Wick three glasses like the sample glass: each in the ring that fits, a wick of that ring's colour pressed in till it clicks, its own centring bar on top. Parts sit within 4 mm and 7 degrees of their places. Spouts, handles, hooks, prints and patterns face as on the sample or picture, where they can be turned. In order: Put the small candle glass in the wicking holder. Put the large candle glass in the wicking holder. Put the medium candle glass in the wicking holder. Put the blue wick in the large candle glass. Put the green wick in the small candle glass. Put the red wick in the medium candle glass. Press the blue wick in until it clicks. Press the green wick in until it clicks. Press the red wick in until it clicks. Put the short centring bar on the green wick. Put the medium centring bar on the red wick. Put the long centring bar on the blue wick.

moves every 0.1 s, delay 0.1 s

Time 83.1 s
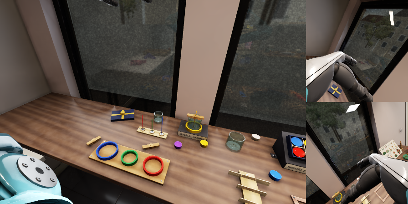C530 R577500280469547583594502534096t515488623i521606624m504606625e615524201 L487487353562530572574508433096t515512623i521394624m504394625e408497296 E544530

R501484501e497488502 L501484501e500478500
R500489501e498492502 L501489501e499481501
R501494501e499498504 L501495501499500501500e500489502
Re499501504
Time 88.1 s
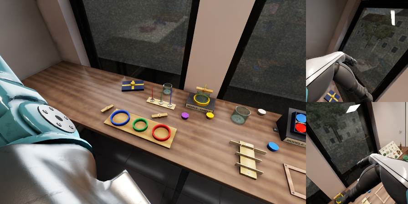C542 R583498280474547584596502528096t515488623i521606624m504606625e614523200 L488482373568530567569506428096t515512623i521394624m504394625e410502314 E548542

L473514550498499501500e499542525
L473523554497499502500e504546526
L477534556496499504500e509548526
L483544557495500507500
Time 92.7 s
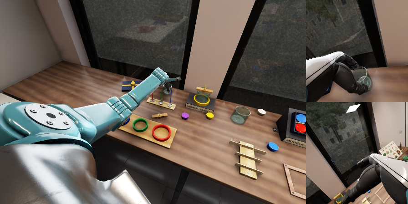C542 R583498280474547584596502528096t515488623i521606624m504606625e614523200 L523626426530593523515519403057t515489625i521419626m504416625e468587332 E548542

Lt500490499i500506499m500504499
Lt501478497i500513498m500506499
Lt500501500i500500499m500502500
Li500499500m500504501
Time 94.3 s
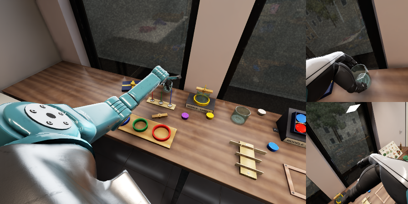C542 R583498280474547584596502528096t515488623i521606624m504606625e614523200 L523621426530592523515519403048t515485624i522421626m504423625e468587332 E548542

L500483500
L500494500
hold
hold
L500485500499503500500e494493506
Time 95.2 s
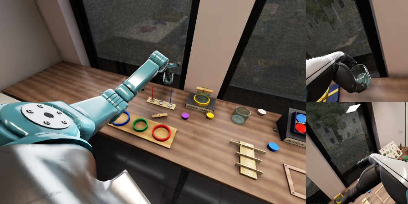C542 R583498280474547584596502528096t515488623i521606624m504606625e614523200 L523604425532593520508518402048t515485624i522421626m504423625e465582336 E548542

L481478468498511500500
L476496459498510500500
L474508454498509500500
L473514452498509500500
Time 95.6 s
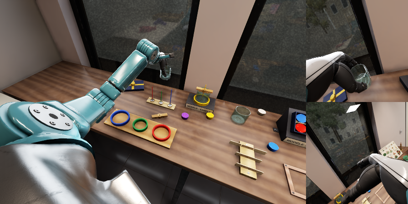C542 R583498280474547584596502528096t515488623i521606624m504606625e614523200 L516593413534593514494517402048t515485624i522421626m504423625e451582335 E548542

L473516452498509500500
L473516452498508500500
L472516452498508500500
L472516452498509500500
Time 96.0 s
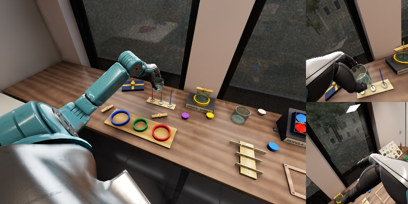C542 R583498280474547584596502528096t515488623i521606624m504606625e614523200 L506598395535593508483515403048t515485624i522421626m504423625e431588323 E548542

L472516452498509500500t504473494i498519496
L472516453498508500500
L473516454498508500500
L475518458498507500500
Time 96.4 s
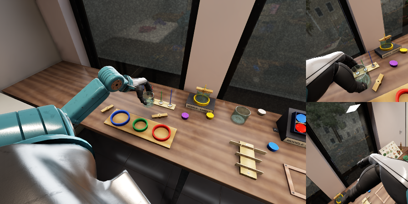C542 R583498280474547584596502528096t515488623i521606624m504606625e614523200 L493605372536593501469513406048t516485625i521421625m504423625e417592305 E548542

L479521465498506500500
L487525479
L495527491
L498519498
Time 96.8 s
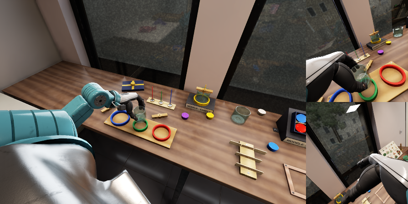C542 R583498280474547584596502528096t515488623i521606624m504606625e614523200 L485614357536593497461512409048t516485625i521421625m504423625e410594287 E548542

hold
Lt501473494
hold
hold
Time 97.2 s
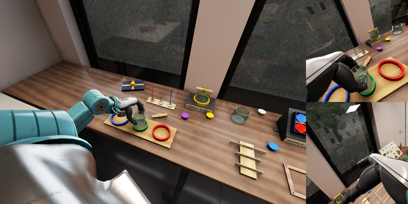C542 R583498280474547584596502528096t515488623i521606624m504606625e614523200 L485619356536593496461511409048t516485625i521421625m504423625e410595284 E548542

L501506501500501500500
L501512501500501501500
L501514500
L501513500
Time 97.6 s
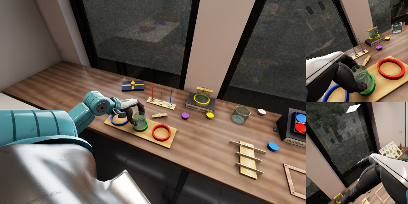C542 R583498280474547584596502528096t515488623i521606624m504606625e614523200 L485621357535593496460511409048t515485625i521421625m504423625e410595284 E548542

L500508500
hold
hold
L500501500500499500500t501486498i500510499m501504499
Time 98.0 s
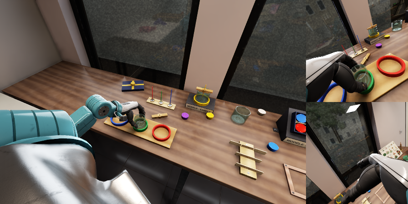C542 R583498280474547584596502528096t515488623i521606624m504606625e614523200 L485625357535593496460511409048t515485625i521421625m504423625e411596283 E548542

Lt500499500i500500501m500501500
L500500500t500501500i500499500m500499500
Lt500501500i500498500m500498500
Lt500501500m500498500
Lt500502500i500497500m500497500
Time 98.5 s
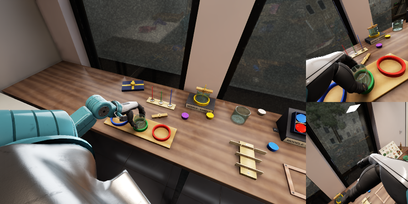C542 R583498280474547584596502528096t515488623i521606624m504606625e614523200 L485625357535593496461511409053t515488625i521419626m504421625e411596283 E548542

L500499500t500508500i500492500m500492500
L500490500t500510499i500490499m500489500
L500477500i500494499
L500471500t500504500i500497500
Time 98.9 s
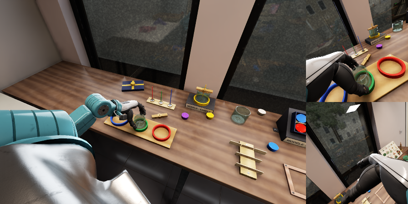C542 R583498280474547584596502528096t515488623i521606624m504606625e614523200 L485622357535594496461511409069t515495624i521410625m504412625e411596283 E548542

L500473500t500501500
L500482500
hold
hold
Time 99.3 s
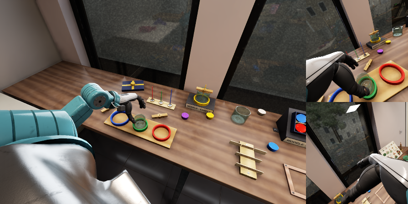C542 R583498280474547584596502528096t515488623i521606624m504606625e614523200 L485612357535594496461511409073t515497624i521409626m504409625e409593287 E548542

hold
B501499501
B505493506
B511484515
B519475524
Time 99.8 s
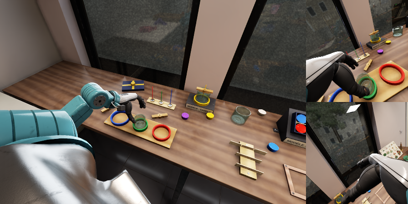C542 R583498280474547584596502528096t515488623i521606624m504606625e616523200 L485612357535593496461511409073t515497624i521409626m504409625e410593287 E548542

B525468531
B530461537
B534456542
B538452546
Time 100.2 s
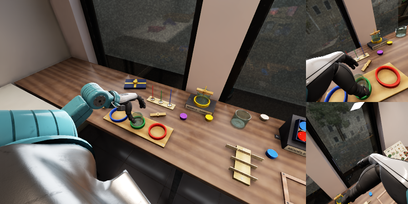C542 R583498280474547584596502528096t515488623i521606624m504606625e615523199 L485612357535593496461511409073t515497624i521409626m504409625e410593287 E548542

B540450549
B540449549
B539451548
B538453546
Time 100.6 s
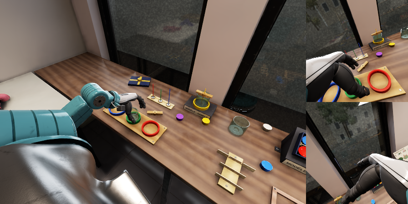C542 R583498280474547584596502528096t515488623i521606624m504606625e614523200 L485612357535593496461511409073t515497624i521409626m504409625e409593287 E548542

B534457542
B529462537
B524469530
B518477523
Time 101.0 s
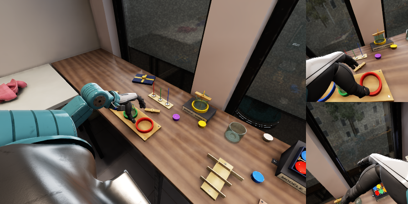C542 R583498280474547584596503528096t515488623i521606624m504606625e614523200 L485612357535594496461511409073t515497624i521409626m504409625e409593287 E548542

B511485515
B505494506
hold
hold
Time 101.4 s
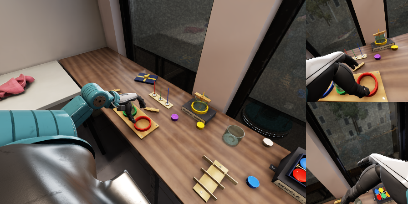C542 R583498280474547584596502528096t515488623i521606624m504606625e614523200 L485612357535594496461511409073t515497624i521409626m504409625e409593287 E548542

hold
hold
E499500
E488499
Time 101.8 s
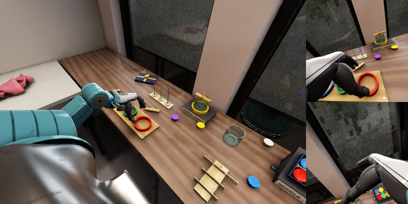C542 R583498280474547584596502528096t515488623i521606624m504606625e614523200 L485612357535594496461511409073t515497624i521409626m504409625e409593287 E548542

E466497
E437494
E407491
E380488
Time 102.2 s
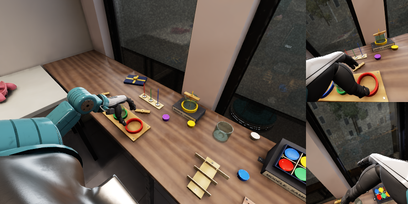C541 R576498289464547581592502540096t515488623i521606624m504606625e617523214 L469612353535593501472511405073t515497624i521409626m504409625e403593275 E541541

E359486
E346485
E340484
E343485
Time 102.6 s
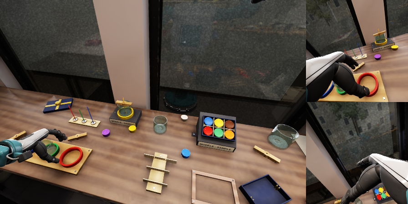C538 R531499319426547548555502583096t515488623i521606624m504606625e606525278 L406614315529593520529511405073t515497624i521409626m504409625e393595213 E508538

E354486
E373488
E398490
E429493
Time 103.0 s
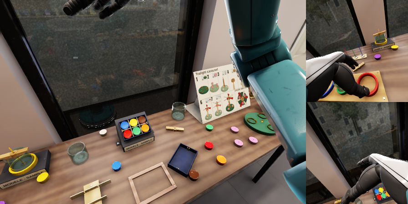C534 R469501317412547493493502600096t515488623i521606624m504606625e554526331 L373615238511593534581511442073t515497624i521409626m504409625e425596149 E470534

hold
hold
hold
hold
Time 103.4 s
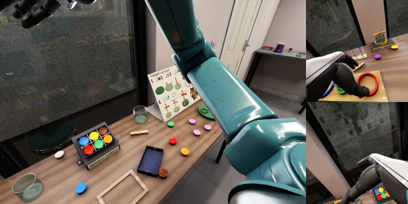C533 R448501306416547472469502595096t515488623i521606624m504606625e527527340 L374616206503593535592511463073t515497624i521409626m504409625e446597133 E456533

hold
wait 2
R503510510500502498500
R506521521501505495500t500502501i500498501m500497500
R510530531501507493500t500504501m500499500
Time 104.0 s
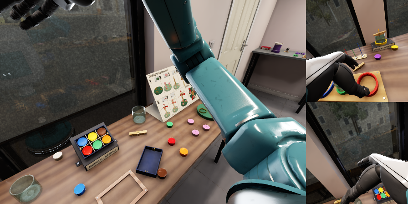C533 R448503307417548472470503595096t515488623i521606624m504606625e528528341 L374616206503593535593511464073t515497624i521409626m504409625e446597132 E456533

R511535536501508493500t500514504i500491503m500495501
R511537538502508492500t500502501i500498501m500499500
R511537538502509492500t500498500m500499500
R511537537501509492500i500503499
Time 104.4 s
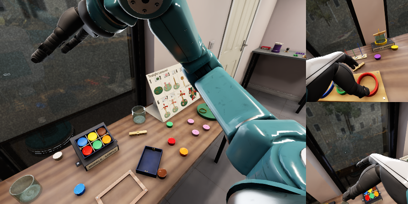C533 R453517322420557482481503598089t515497625i521600626m504603626e537536344 L374616206503593535593511464073t515497624i521409626m504409625e446597132 E456533

R511537538501509491500
R511537538502509491500
R511537538502508492500e524512499
R511537538501508492500
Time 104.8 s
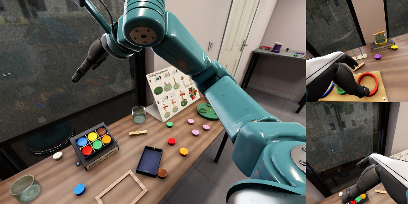C533 R458534339426567494494503600095t515491624i521601626m504603626e547544344 L374616206503593535593511464073t515497624i521409626m504409625e446597132 E456533

R512537538501509492500
R511537538502509492500
R510537538502509492500
R511537538501509492500
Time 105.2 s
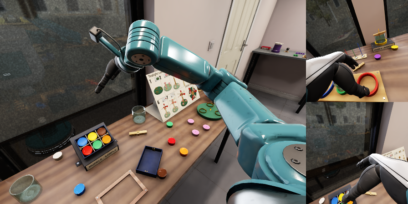C533 R463550356434575504506500600095t515491624i521601626m504603626e555549344 L374616206503593535593511464073t515497624i521409626m504409625e446597132 E456533

R511538538501509492500
R511538538502509492500
R510537538502509492500e501507499
R510537538502509492500e498507499
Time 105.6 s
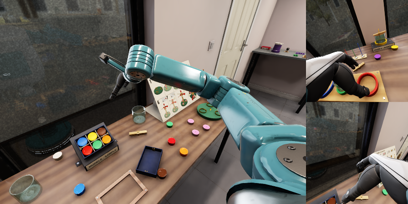C533 R468566373445582513519497598095t515491624i521600626m504603626e558554343 L374616206503593535593511464073t515497624i521409626m504409625e446597132 E456533

R510537538502508492500e496509499
R510538537502508492500e492509500
R510538537502509492500
R510537538502509492500
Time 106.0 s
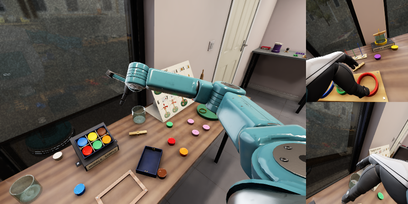C533 R472583389457588522530492595095t515491624i521600626m504603626e556557342 L374616206503593535593511464073t515497624i521409626m504409625e446597132 E456533

R510537538501509492500
R510538538501508493500
R509538535502507494500
R507534527502506495500
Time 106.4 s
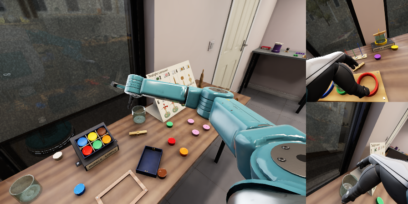C533 R477597404470591527540487591095t515491624i521600626m504603626e549562342 L374615206503593535593511464073t515497624i521409626m504409625e446597132 E456533

R504527517501505496500
R501515508501503497500
R500505502
hold
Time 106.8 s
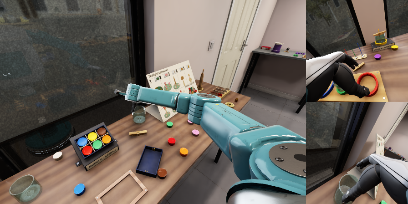C533 R480611414479593531546482587095t515491624i521600626m504603626e542566341 L374616206503594535593511464073t515497624i521409626m504409625e446597132 E456533

hold
R500500500
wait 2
R499508500
R499516499500500501500t500504501i500501500m500498500e498503499
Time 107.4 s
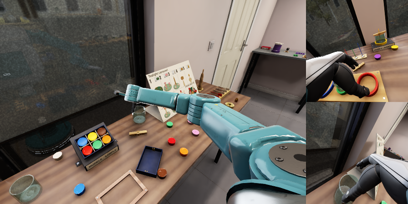C533 R480611414479593531546481587095t515491624i521600626m504603626e542566341 L374616206503593535593511464073t515497624i521409626m504409625e446597132 E456533

R499522499t500506501i500495500m500492500
R500523500t500505500i500492499m500490499
R500522500t500503500i500498500m500496500
R499517500t500503499i500498499m500497500
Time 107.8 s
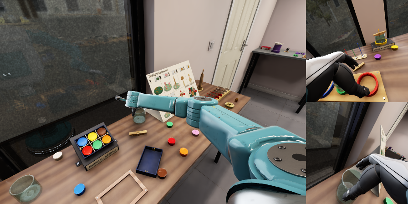C533 R480619414479593531546482587084t515497625i521595626m504596625e540569340 L374616206503593535593511464073t515497624i521409626m504409625e446597132 E456533

R500510500t500504500
Rt500505501i500496500m500497500
Rt500513502i500491501m500495500
Rm500495500
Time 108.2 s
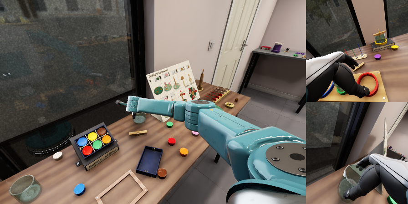C533 R479624414479593531546481587078t515500625i521593625m504593625e539571339 L374616206503593535593511464073t515497624i521409626m504409625e446597132 E456533

Rt500521500i499486501m500493500
Rt500523500i499484501m500492500
Rt501524499i499483500m500491499
hold
hold
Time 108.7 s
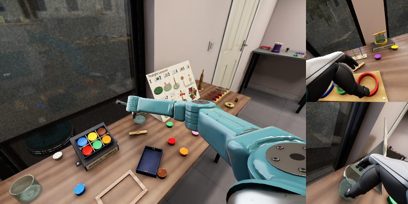C533 R479624414479593531546482587073t516503626i521591626m504591625e539571339 L374616206503593535593511464073t515497624i521409626m504409625e446597132 E456533

R500486499 L500495500
R500470500 L500491500
R500454501 L500493500
R500446500e507477507
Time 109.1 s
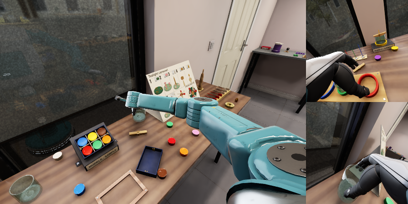C533 R480616414479593531546482587073t515502625i521590626m504590625e541569340 L374613205502594535593511464073t515497624i521409626m504409625e445596132 E456533

R500442500e506475507
R500445500e502477506
R500454500
R500465500
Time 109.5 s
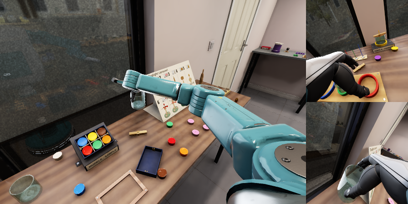C533 R479596414479593531546481587073t515502625i521590626m504590625e543559343 L374613206503594535593511464073t515497624i521409626m504409625e445596132 E456533

R500481499
hold
R500499500
hold
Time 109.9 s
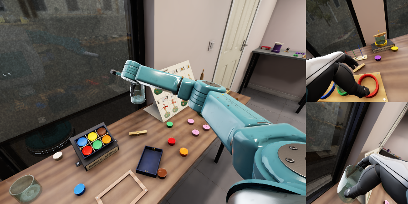C533 R479587414479593531546482587073t515502625i521590626m504590625e543556343 L374613206503594535593511464073t515497624i521409626m504409625e445596132 E456533

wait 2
L500500499
R499499499
L500500499
R500498499
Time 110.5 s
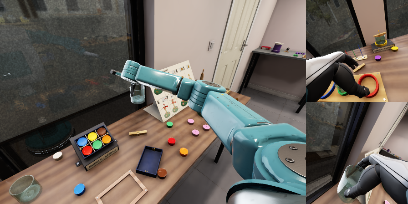C533 R479587414479593531546481587073t515502625i521590626m504590625e543556343 L374613205503594535593511464073t515497624i521409626m504409625e445596132 E456533

hold
hold
B500502500
B499508500
B498516500
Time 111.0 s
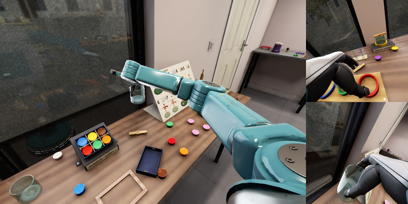C533 R479587414479593531546482587073t515502625i521590626m504590625e543556343 L374613205502594535593511464073t515497624i521409626m504409625e445596132 E456533

B497525500
B496533500
B496539500
B495546499
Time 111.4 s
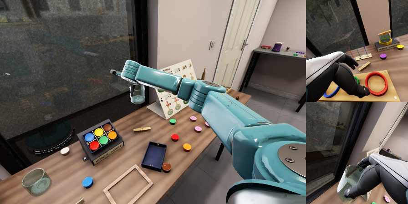C533 R479587414479593531546482587073t515502625i521590626m504590625e543556343 L374613205502594535593511464073t515497624i521409626m504409625e445596132 E456533

B494552499
B493557500
B493561500
B493564499
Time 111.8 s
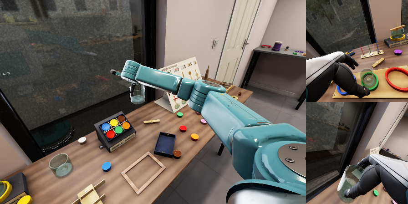C533 R479587414479593531546482587073t515502625i521590626m504590625e543556343 L374613205502594535593511464073t515497624i521409626m504409625e445596132 E456533

B493566499
R500499499 B493568500
B492568500
B492568500
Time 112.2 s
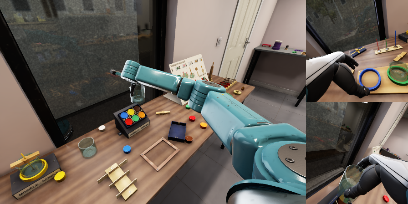C533 R479587414479593531546481587073t515502625i521590626m504590625e540556340 L374613205503594535593511464073t515497624i521409626m504409625e443596129 E456533

B493566500
B493563499
Rt500525499m501493500 B493559499
B494555500
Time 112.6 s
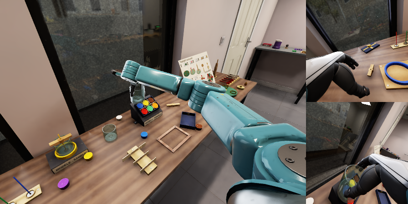C533 R479587414479593531546481587073t515502625i521590626m504590625e543556343 L374613205503593535593511464073t515497624i521409626m504409625e445596132 E456533

B495549500
B495543500
B496536500
L501499500 B497529500
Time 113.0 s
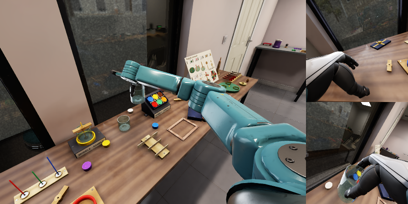C533 R479587414479593531546481587073t514502625i521590626m504591625e543556344 L375613205503593535593511464073t515497624i521409626m504409625e445596132 E456533

B498521499
Rt503524499 B498513499
hold
hold
